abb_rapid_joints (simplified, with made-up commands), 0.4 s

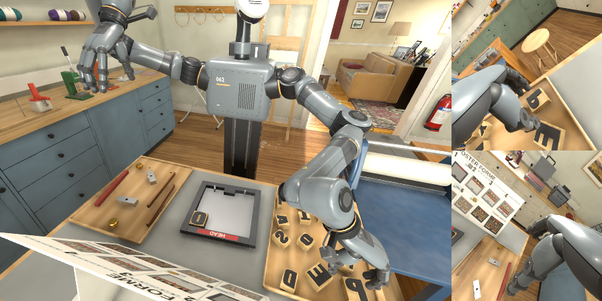R joints 86 91 -46 102 -88 90 -145, 508 -232 393, 0 0 -100, 100 0 0, 96, tips 17 -13 122, 29 106 123, 6 107 125, -18 107 121. L joints 58 56 -57 77 46 -105 118, 650 411 72, -1 0 -100, 2 -100 0, 55, tips 16 -10 123, 27 -82 125, 6 -82 124, -13 -40 66. Torso joints 647. Base. Camera 945 201 538, -80 -23 -55, -29 96 2
T_ROB_R: MoveAbsJ [86.4,90.7,-46.3,102.5,-87.7,89.5,-144.7], v10, fine, tool0;
T_ROB_R: g_MoveTo 96.0;
T_ROB_R: Set_thumb [16.9,-12.7,121.9];
T_ROB_R: Set_index [29.1,106.0,123.5];
T_ROB_R: Set_middle [5.6,107.0,124.6];
T_ROB_R: Set_ring [-18.0,106.8,121.1];
T_ROB_L: MoveAbsJ [57.6,55.7,-57.2,77.0,46.4,-105.0,118.2], v10, fine, tool0;
T_ROB_L: g_MoveTo 55.5;
T_ROB_L: Set_thumb [16.3,-10.3,123.5];
T_ROB_L: Set_index [26.8,-82.2,124.6];
T_ROB_L: Set_middle [5.6,-82.3,124.5];
T_ROB_L: Set_ring [-13.1,-40.0,66.4];
Set_torso [647.3];
Set_base [0.0,0.0,0.0];

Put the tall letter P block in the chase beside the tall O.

T_ROB_R: MoveAbsJ [86.2,90.8,-46.4,102.8,-87.6,89.3,-144.6], v10, fine, tool0;
T_ROB_L: MoveAbsJ [57.8,53.5,-58.9,69.7,46.3,-102.5,119.9], v80, fine, tool0;
T_ROB_L: g_MoveTo 55.2;
T_ROB_L: Set_thumb [16.4,-10.3,123.5];
T_ROB_L: Set_index [26.7,-82.3,124.6];
T_ROB_L: Set_middle [5.6,-82.6,124.5];
T_ROB_L: Set_ring [-13.3,-40.2,66.0];
Set_torso [649.2];
